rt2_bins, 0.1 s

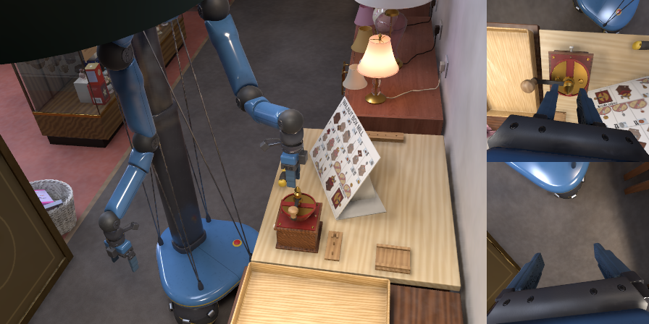R 132 -448 701, 0 0 -100, 98 22 0, 94. L 613 5 1066, 2 -4 -100, -39 92 -4, 36. Base. Camera 1433 -910 2111, -60 52 -61, 71 70 -10

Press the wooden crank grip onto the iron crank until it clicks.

0 128 128 128 128 128 128 0 130 130 125 129 128 135 156 128 128 128
